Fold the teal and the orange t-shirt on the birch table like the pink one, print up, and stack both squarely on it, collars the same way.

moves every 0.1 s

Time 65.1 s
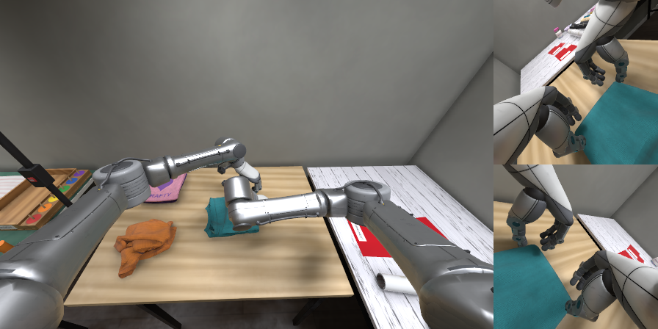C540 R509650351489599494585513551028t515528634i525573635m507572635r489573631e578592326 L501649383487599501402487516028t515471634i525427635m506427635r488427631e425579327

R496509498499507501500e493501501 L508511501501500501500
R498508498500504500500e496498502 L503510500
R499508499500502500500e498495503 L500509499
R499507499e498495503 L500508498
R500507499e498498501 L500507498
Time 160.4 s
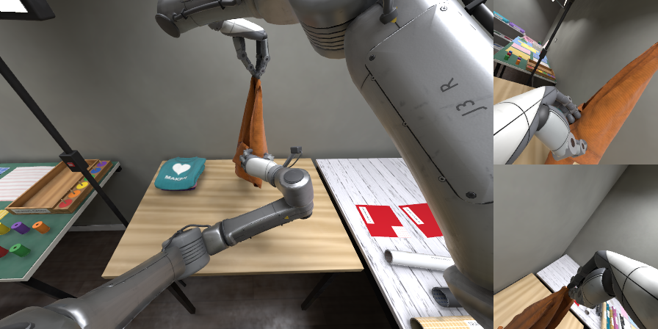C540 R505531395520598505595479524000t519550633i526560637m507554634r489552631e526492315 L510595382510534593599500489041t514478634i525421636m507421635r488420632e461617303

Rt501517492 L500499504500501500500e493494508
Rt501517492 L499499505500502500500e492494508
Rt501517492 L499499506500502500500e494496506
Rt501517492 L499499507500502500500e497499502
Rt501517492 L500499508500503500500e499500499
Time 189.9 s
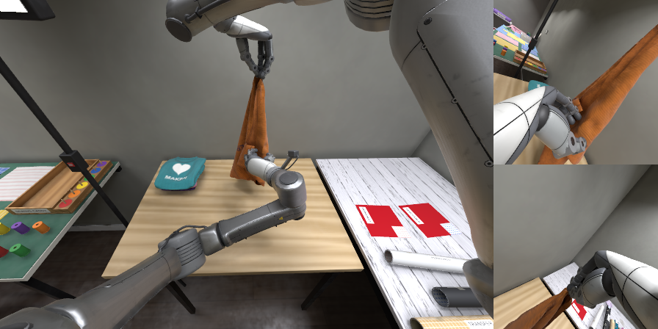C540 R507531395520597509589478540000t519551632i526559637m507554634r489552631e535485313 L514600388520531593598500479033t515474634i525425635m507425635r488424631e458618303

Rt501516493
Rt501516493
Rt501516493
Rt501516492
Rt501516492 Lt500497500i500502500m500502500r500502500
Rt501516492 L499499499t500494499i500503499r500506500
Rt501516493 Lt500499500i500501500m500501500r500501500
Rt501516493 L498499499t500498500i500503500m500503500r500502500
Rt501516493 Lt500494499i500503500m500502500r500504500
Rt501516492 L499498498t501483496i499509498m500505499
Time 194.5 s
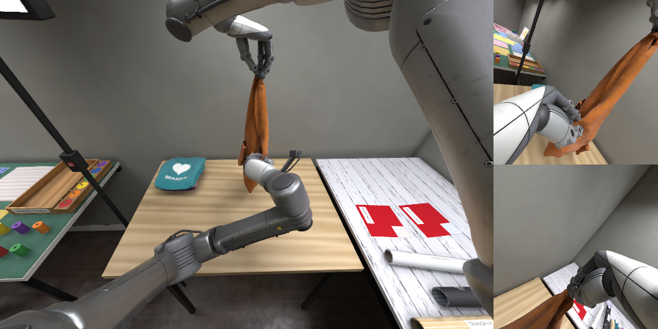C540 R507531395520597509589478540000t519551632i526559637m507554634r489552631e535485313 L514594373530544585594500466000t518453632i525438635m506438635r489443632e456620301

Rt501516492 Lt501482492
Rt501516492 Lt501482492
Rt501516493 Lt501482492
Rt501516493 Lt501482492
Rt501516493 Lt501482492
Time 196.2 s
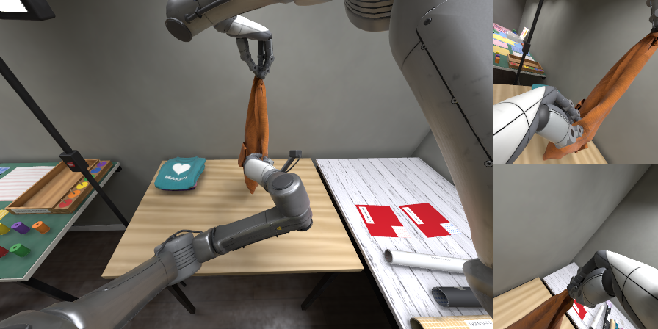C540 R507531395520597509589478540000t519551632i526559637m507554634r489552631e535485313 L514594373530544585594500466000t518453632i524438635m506438635r489444632e456620301

Rt501516492 Lt501482492
Rt501516492 Lt501482492
Rt501516492 Lt501482492
Rt501516493 Lt501482492
R501499498t501516493 L498498499500501500500t501482492
R503499499t501516493 L493495499498502501500t501482492
R504499499500499500500t501516492 L487492500497503501500t501482492
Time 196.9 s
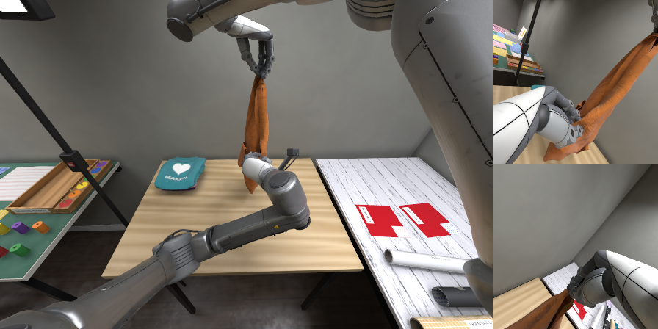C540 R508531396520597509589478540000t519552632i526559637m507554634r489552631e536485313 L512593373532546583593500464000t518453632i524438635m506438635r489444632e454620302

R505499499500498500500t501516492 L484490500497504501500t501482492
R505498500t501516492 L483490500497504502500t501482492e483497506
R505499500500498500500t501516493 L483490500497504502500t501482492i498515495e483496506
R506499500500498500500t501516493 L483490501497504502500t501482492e485496505
R507499499501498500500t501516493 L483490501497504502500t501482492e486497504
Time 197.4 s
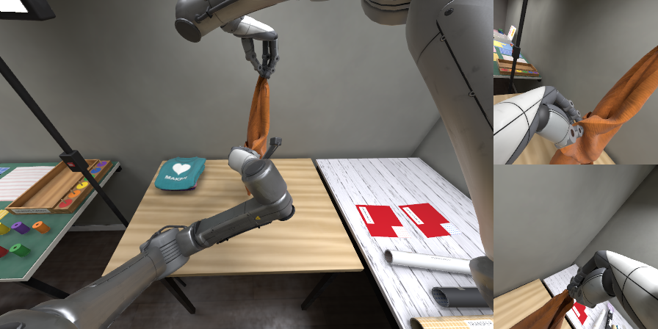C540 R511531396520597510587477544000t519552632i526559637m507554634r489552631e539483313 L503588373536552577590501457000t518454632i525438636m506439635r489444632e447619304

R507499499501498500500t501516492 L483489500496504502500t502481492i498515494e486496505
R507499499500498500500t501516492 L484489500496505502500t502481492
R507499500500498499500t501516492 L485489501496505502500t502480492r500501500
R507499500500498499500t501516493 L486489502496505502500t502480491
R507499500500498500500t501516493e504499500 L487489502496505503500t502480491m500508496
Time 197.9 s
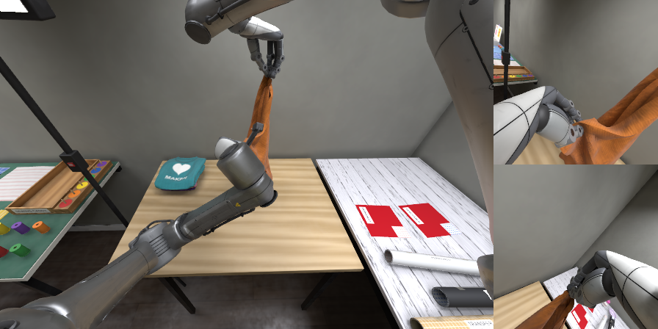C540 R515531397521597511585477547000t519551632i526559637m507554634r489552631e544482313 L495583374542559569586500448000t518454633i525438636m506439635r489445632e440616306

R508499500500497500500t501516493 L489489502497506503500t502480491
R509499500501497500500t501516492 L492489502498507503500t502480491
R510499500501497500500t501516492 L493489503499507504500t502480491
R510499500500497500500t501516492 L493489503500508504500t502480491
R509499500500498500500t501516493 L492489503500508504500t502480491
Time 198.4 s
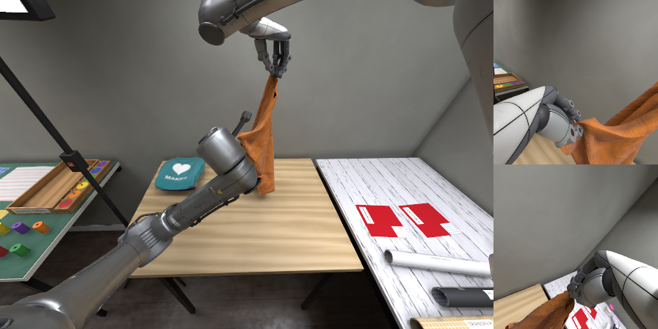C540 R520531398520597513582476552000t519551632i526559637m507554634r489552631e549480312 L490578376546564561578504437000t518454633i525438636m507439635r489445632e434613309

R509499500500498500500t501516493 L492489503500508504500t502480491e482492505
R510500500500497499500t501516493 L493490503500509503500t502480491e481492504
R511500500501497499500t501516492 L493490504500510504500t502480491
R511500500501497500500t501516492 L493489505501510504500t502480491
R511500500501497500500t501516492 L494489505501509504500t502480491
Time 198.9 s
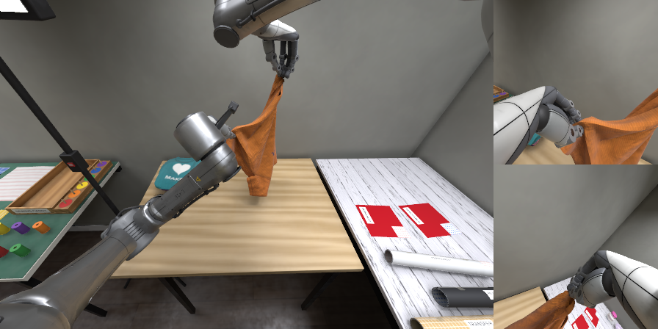C540 R525532399520597515579475556000t519551632i526559637m507554634r489552631e555478311 L486573378551568553565510424000t518454633i525438636m507439635r489445632e425608311

R511501499500497499500t501516493 L494490505500509504500t502480491
R511502499500497499500t501516493 L494490505500510504500t502480491
R511502500501496500500t501516493 L495490506500510504500t502480491
R511502500501497500500t501516492 L496490506500509505500t502480491
R511502500500497500500t501516492e507501500 L497489506500509505500t502480491
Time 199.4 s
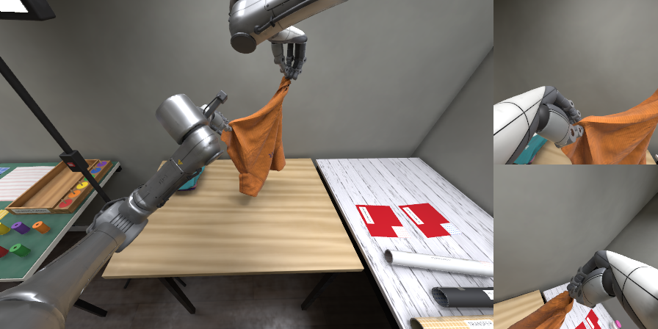C540 R531533400520596517575474560000t519552632i526559637m507554634r489552631e562478310 L484568382554573542549514414000t518454633i525438636m507439635r489445632e418603313

R511502500500497500500t501516492 L497488507500510504500t502480491
R510502500501497499500t501516493 L497488507500510504500t502480491
R510502500501497499500t501516493 L498488507501509504500t502480491
R509502501500497500500t501516493 L499488507501509504500t502480491
R509502501500497500500t501516492 L500487507500508504500t502480491
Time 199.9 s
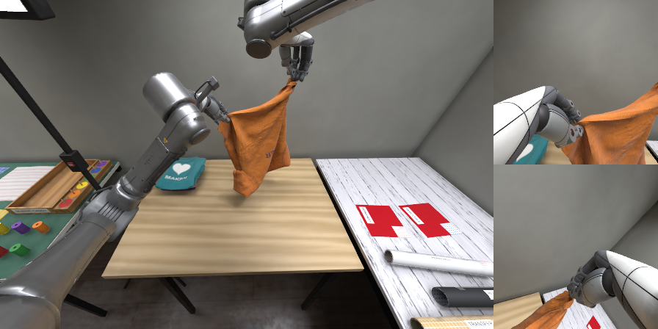C540 R536535401520596518571473565000t519552632i526559637m507554634r489552631e568477309 L483562386554577533531517407000t518454633i525438636m507439635r489445632e413595316

R509502501t501516492 L500486508501506505500t502480491e493481507
R508503501501498500500t501516492 L500487508503504507500t502480491e495482507
R507503501501498499500t501516493 L500486508503503507500t502480491e498482508
R508503501t501516493 L501486508502503507500t502480491
R507502501501499500500t501516493 L501486509502504507500t502480491
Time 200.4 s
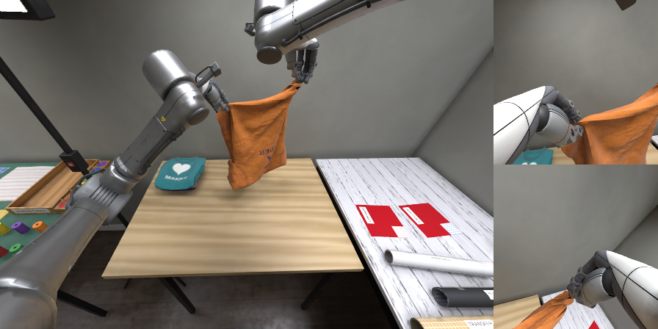C540 R540537403521596520569471566000t519552632i526559637m507554634r489552631e572478309 L482556391548582531522523405000t518454633i525438636m507439635r489445632e411585320

R506502501501498500500t501516492 L501486509503503507500t502480491
R506503501500498499500t501516492 L501486509503503506500t502480491
R506503501t501516492 L500487509502503506500t502480491
R505502502501499500500t501516493 L500487509502502505500t502480491
R505502502501498500500t501516493 L501487508502502505500t502480491
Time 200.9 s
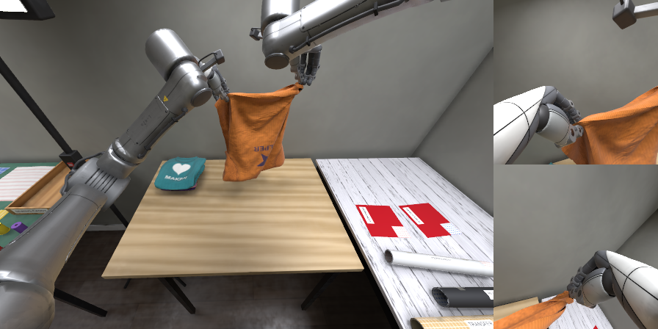C540 R543539405521595521567470568000t519551632i526559637m507554634r489552631e575479310 L482549397539587532513529405000t518454633i525438636m507439635r489445632e411576324

R505502501t501516493 L501487508502503505500t502480491
R504502501t501516492 L501488508502503505500t502480491
R504502501501499500500t501516492 L500489508502502505500t502480491
R504503501t501516492 L499488508502502504500t502480491
R504503501500499499500t501516493 L500488507502502504500t502480491
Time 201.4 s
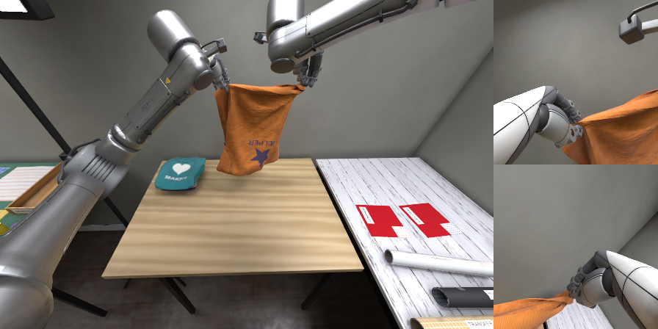C540 R545541406521595522566470569000t519551632i526559637m507554634r489552631e577480310 L482543403532589533506533406000t518454633i525438636m507439635r489445632e412568326

R504502500500499499500t501516493 L500489506502502504500t502480491
R502500499t501516493 L500493503t502480491
Rt501516492 Lt502480491
Rt501516492 Lt502480491
Rt501516492 Lt502480491
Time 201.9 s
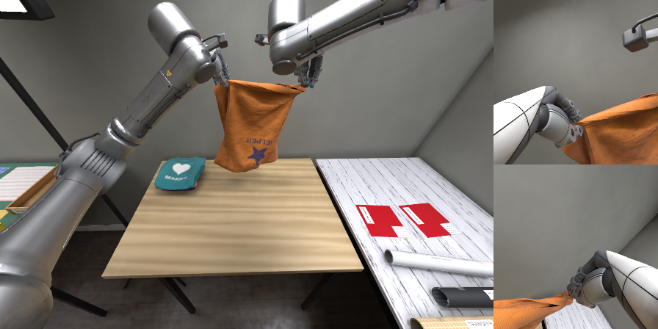C540 R546541406521595523565469570000t519551632i526559637m507554634r489552631e578480310 L482541404530589533503534406000t518454633i525438636m507439635r489445632e413565327

R500499499t501516493 Lt502480491
Rt501516493 Lt502480491
Rt501516493 Lt502480491
Rt501516492 Lt502480491
Rt501516492 Lt502480491
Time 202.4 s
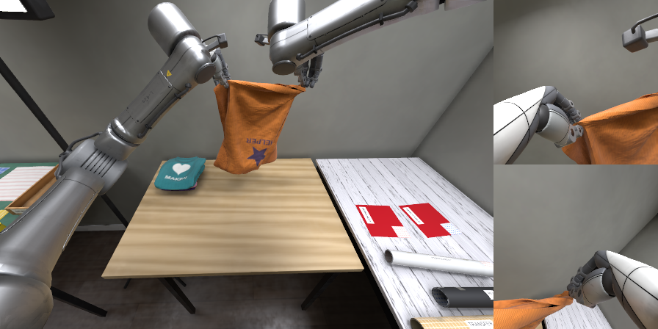C540 R546541406521595523565469570000t519552632i526559637m507554634r489552631e578480310 L482541404530589533503534406000t518454633i525438636m507439635r489445632e413565327

Rt501516492 Lt502480491
Rt501516493 Lt502480491
Rt501516493 Lt502480491
Rt501516493 Lt502480491
Rt501516492 Lt502480491
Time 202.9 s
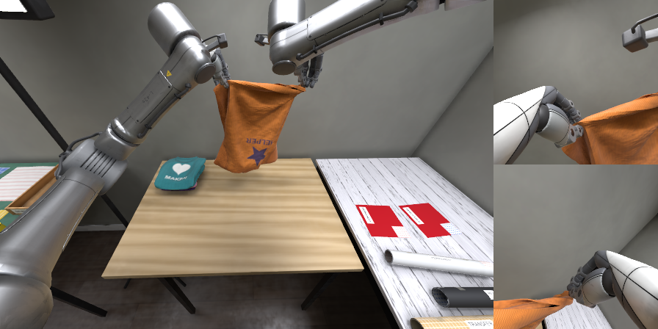C540 R546541406521595523565469570000t519552632i526559637m507554634r489552631e578480310 L482541404530589533503534406000t518454633i525438636m507439635r489445632e413565327

Rt501516492 Lt502480491
Rt501516492 Lt502480491
Rt501516493 Lt502480491
Rt501516493 Lt502480491
Rt501516493 Lt502480491
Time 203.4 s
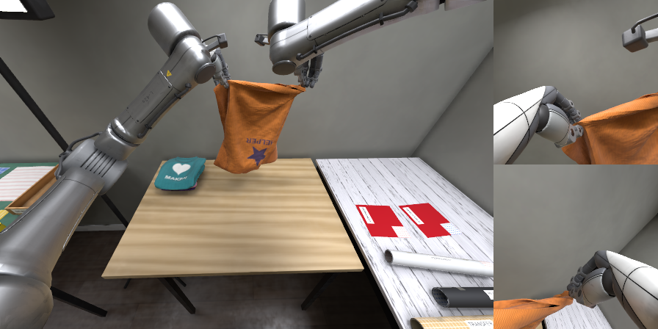C540 R546541406521595523565469570000t519552632i526559637m507554634r489552631e578480310 L482541404530589533503534406000t518454633i525438636m507439635r489445632e413565327

Rt501516492 Lt502480491
Rt501516492 Lt502480491
R501499502t501516492 L501499502t502480491
R505499512t501516493e494507508 L504500513501500501500t502480491
R508500522501500500500t501516493e491511512 L507500522501499502500t502480491
R509502526501499499500t501516493e491514514 L508501525501499503500t502480491
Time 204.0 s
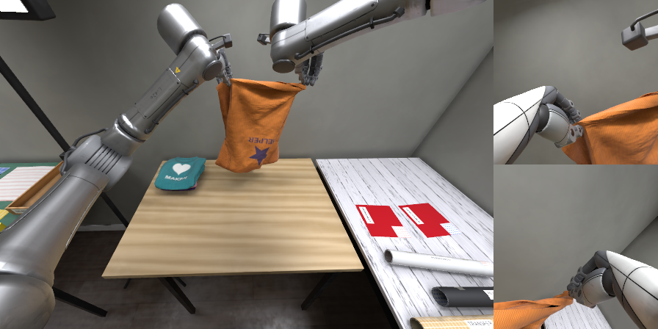C540 R548541412521595523565469569000t519551632i526559637m507554634r489552631e576482313 L483541410528590534504534406000t518454633i525438636m507439635r489445632e416563329

R509502525501499499500t501516493 L507502525502499503500t502480491
R508501523502500499500t501516492 L506502523502499502500t502480491
R505502521t501516492 L505502521502499502500t502480491
R503502520502500499500t501516492 L503502520502499502500t502480491
R502503520t501516493 L501503521t502480491
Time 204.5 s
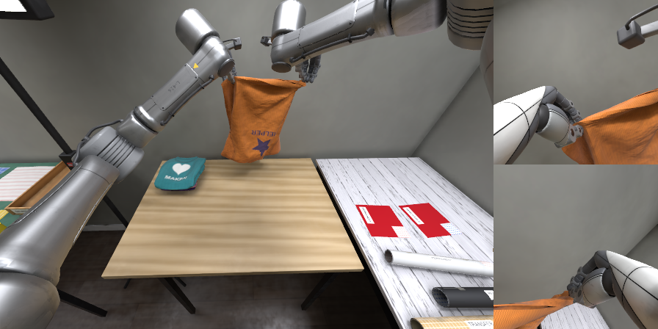C540 R551543427523594524564467569000t519551632i526559637m507554633r489552631e572490319 L486543424523590536503537407000t518454633i525438636m507439635r489445632e423559331

R500505521t501516493 L501505521t502480491
R499506521501499500500t501516493e483520515 L500507521501500501500t502480491
R500509521t501516492e482521514 L499509521t502480491
R499511520501498499500t501516492e484525516 L499511520t502480491
R499513519t501516492e484528515 L499513519t502480491
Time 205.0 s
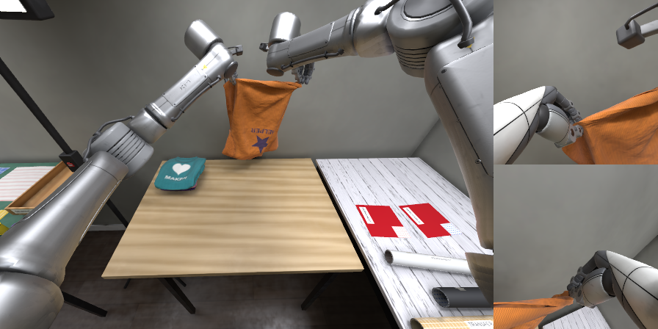C540 R551549439523594525563466570000t519551632i526559637m507554633r489552631e565499326 L486549437523590537503537407000t518454633i525438636m507439635r489445632e429557332

R500515517501499500500t501516493 L499515517t502480491
R500515513501499500500t501516493 L499516513t502480491
R500513508501499500500t501516493 L499513509t502480491
R500507502t501516492 L499506503t502480491
Rt501516492 Lt502480491
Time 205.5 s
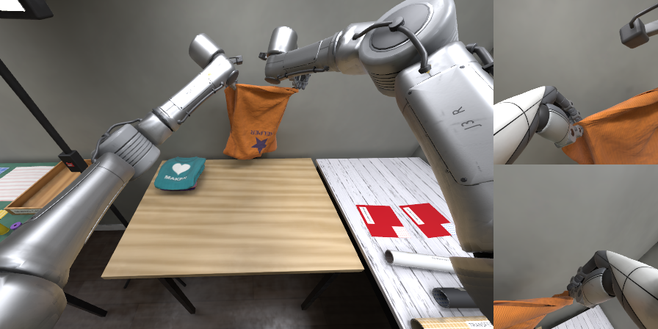C540 R551555445522594525562466571000t519552632i526559637m507554633r489552631e561508330 L486555443523590537503537407000t518454633i525438636m507439635r489445632e432558332

Rt501516492 L500499497t502480491
Rt501516493 Lt502480491
Rt501516493 Lt502480491
Rt501516493 Lt502480491
Rt501516492 Lt502480491
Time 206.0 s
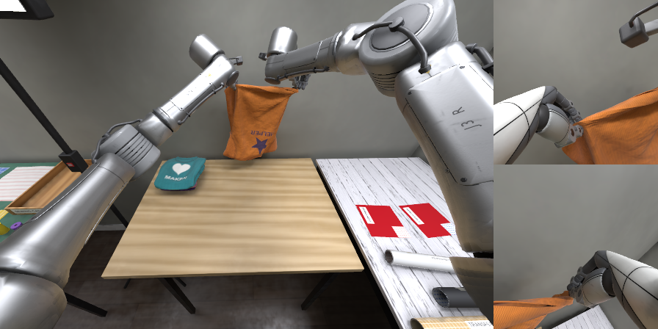C540 R551555445522594526562466571000t519552632i526559637m507554633r489552631e561508330 L486555443523590537503537407000t518454633i525438636m507439635r489445632e432558332

Rt501516492 Lt502480491
Rt501516492 Lt502480491
Rt501516493 Lt502480491
R499499498t501516493 Lt502480491
Rt501516493 Lt502480491
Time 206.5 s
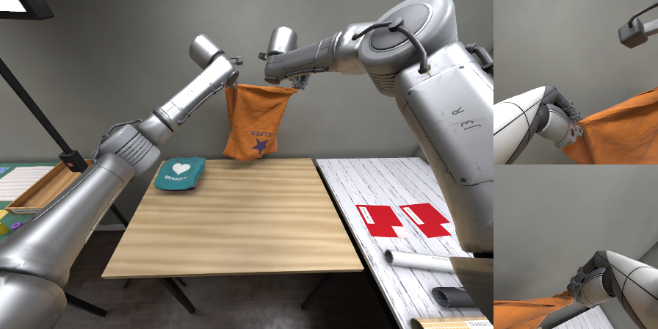C540 R550555445522594526562466571000t519552632i526559637m507554633r489552631e560508330 L486555443523590537503537407000t518454633i525438636m507439635r489445632e432558332

Rt501516492 Lt502480491
Rt501516492 Lt502480491
Rt501516492 Lt502480491
R501500497t501516493 L500499498t502480491
R501506498500499500500t501516493 L500505498t502480491
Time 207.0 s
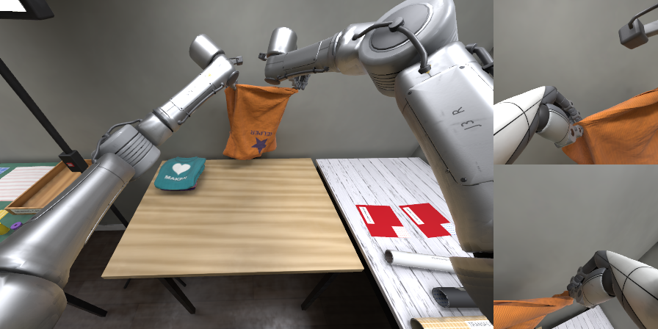C540 R550555445522594526562466571000t519551632i526559637m507554633r489552631e561508330 L486555443523590537503537407000t518454633i525438636m507439635r489445632e432558332

R500512498t501516493 L500512499t502480491
R500516498500499500500t501516492 L500516499t502480491
R500517498500498500500t501516492 L500517498t502480491
R500517497t501516492e507516506 L500517497t502480491e498511499
R501516496501499500500t501516493 L500515496t502480491e497509497
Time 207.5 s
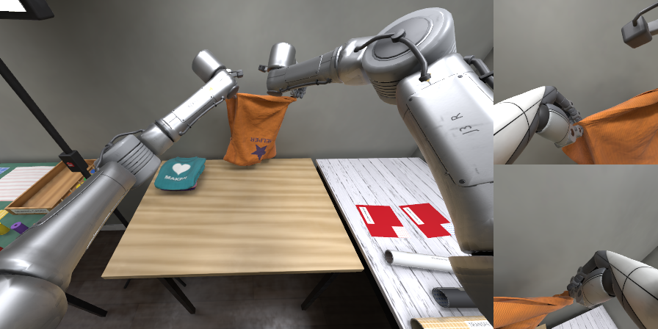C540 R550565445522594526560466573000t519551632i526559637m507554633r489552631e564512331 L486565443522590537503537407000t518454633i525438636m507439635r489445632e431564331

R501515494500498500500t501516493 L500514494t502480491
R500513490500498500500t501516493 L500513491t502480491
R501511481500498500500t501516493 L500511482t502480491
R501511473500498500500t501516492 L499512474t502480491
R501512470500498501500t501516492 L500512471t502480491
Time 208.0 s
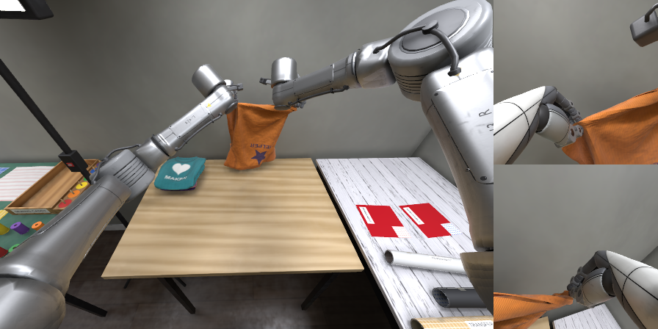C540 R551572436521594528557465575000t519552632i526559637m507554633r489552631e572510329 L486572434522590537503538407000t518454633i525438636m507439635r489445632e426573328

R501514470500498501500t501516492e516493494 L501514470t502480491
R501518471499498500500t501516493 L501518471t502480491
R501521471t501516493 L500521472t502480491
R501523471499499500500t501516493 L500523471t502480491
R501525469t501516492e517510499 L500525469t502480491e488524486
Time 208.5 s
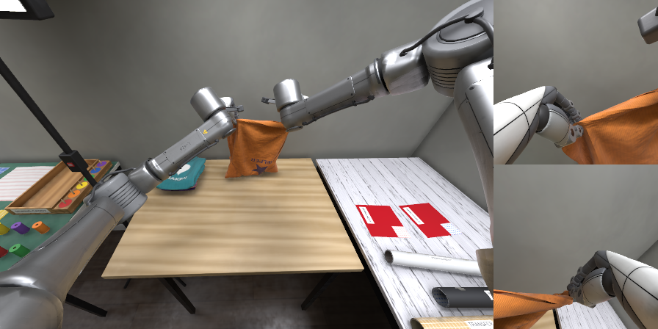C540 R551584421520594528554465576000t519552632i526559637m507554633r489552631e582507326 L487584419523590538503538408000t518454633i525438636m507439635r489445632e419587322

R501526467499499500500t501516492e520516501 L501526467t502480491e488524485
R501528467500498500500t501516492e517515501 L501528466t502480491e489526483
R502530466t501516493e512512501 L500530465t502480491e490528481
R501533463499499500500t501516493e509513501 L500533464t502480491e491529479
R501535462499499500500t501516493e514522503 L500535463t502480491e491530476
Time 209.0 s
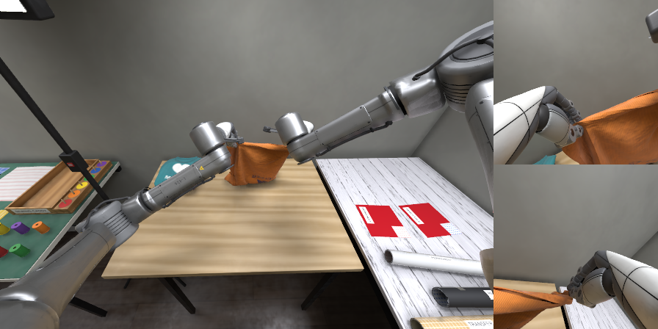C540 R552601402519594529552465578000t519552632i526559637m507554633r489552631e591513326 L487600400523590538503538408000t518454633i525438636m507439635r489445632e412602312

R501535462499499500500t501516492e517529503 L500536462t502480491e492529474
R501535462499498500500t501516492e514530503 L501536462t502480491e492528473
R501536462t501516492e515535503 L502536462t502480491e493527472
R501536462500499500500t501516493 L501536461t502480491e494527470
R501535462500499500500t501516493e511537502 L501536461t502480491e494525469
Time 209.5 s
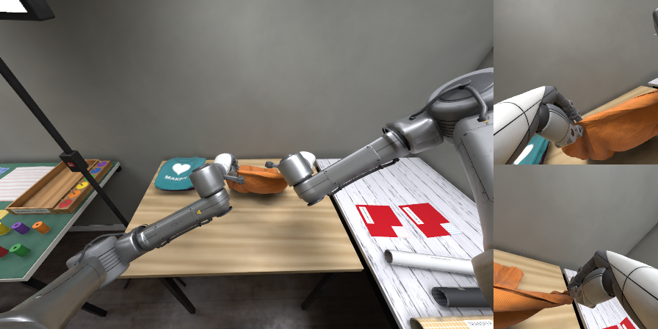C540 R553620382518594530550465579000t519551632i526559637m507554633r489552631e600529327 L488620380523590538503538407000t518454633i525438636m507439635r489445632e408618296

R500535462499498500500t501516493e512541500 L501536462t502480491e494524468
R501535463t501516492e507537500 L501534463t502480491e495522468
R501534464500499500500t501516492 L501533464t502480491e496520468
R500532465500499500500t501516492e506540497 L500532465t502480491e496517468
R500530467t501516493 L500531467t502480491e496515468
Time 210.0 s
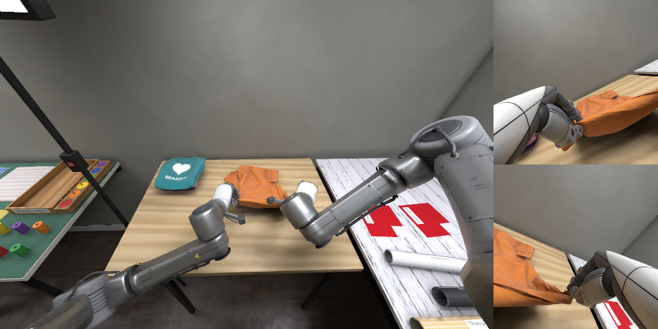C540 R553639362517594529548466581000t519551632i526559637m507554633r489552631e605550327 L489639360522590537503538407000t518454633i525438636m507439635r489445632e405630278

R502530468t501516493 L501529468t502480491e497514469
R501528469t501516493e505539492 L501527469t502480491e497512471
R500524471t501516492e507540490 L500525472t502480491e497509473
R501520476t501516492e503529492 L501521476t502480491e497507477
R500517480t501516492e503525492 L500516479t502480491e498505482
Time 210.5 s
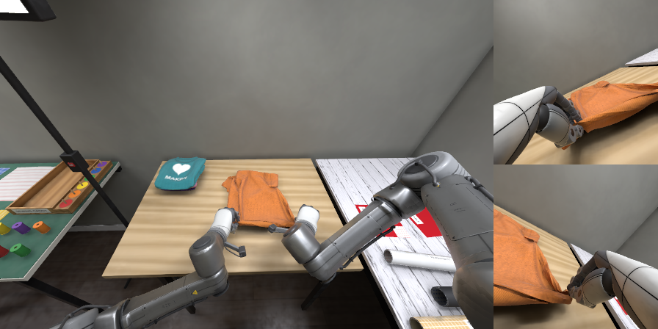C540 R554652349517594529548466581000t519552632i526559637m507554633r489552631e606569324 L489652347522590537503538407000t518454633i525438636m507439635r489445632e404636262

R500514482t501516493e505525490 L500513483t502480491e498504485
R500511484t501516493e504520491 L500512485t502480491e499503487
R500508487t501516493 L500509487t502480491e499503489
R500506490t501516492 L500506490t502480491e499502492
R500503495t501516492 L499502494t502480491e499501497
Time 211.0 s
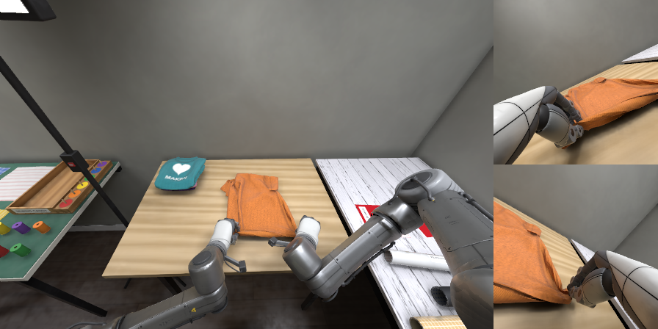C540 R554658341517594529548466581000t519552632i526559637m507554633r489552631e608579320 L489658339523590537503537407000t518454633i525438636m507439635r489445632e403638254

R500501498t501516492 Lt502480491
Rt501516493 Lt502480491
Rt501516493 Lt502480491
Rt501516493 Lt502480491
Rt501516492 Lt502480491
Rt501516492 Lt502480491
R499498500t501516492 L499500500t502480491
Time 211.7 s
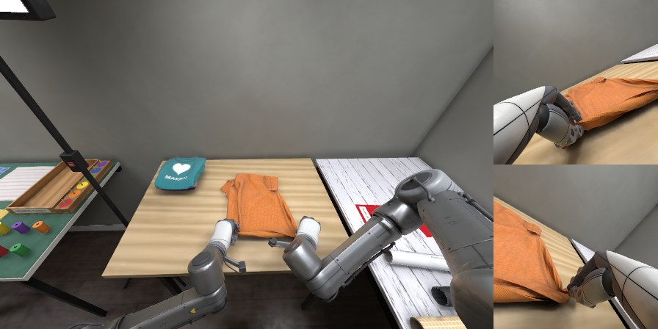C540 R554658341517594529548466581000t519552632i526559637m507554633r489552631e608579320 L489658339523590537503537407000t518454633i525438636m507439635r489445632e403638254

Rt501516493 Lt502480491
Rt501516493 Lt502480491
Rt501516493 Lt502480491
Rt501516493 Lt502480491
R500499499500499500500t501513494i497485494m499497499 L500499499499499500500t501483493i497514495m499508497
R500499499498498501500t500503497i498492496m500501500r500504500 L500499499498499501500t500492497i498509497m499505498r500497500
R501499499497498502500t499494501i499498498m500504501r500507500 L500498499497500502500t499505501i499500499m500499500r500492500
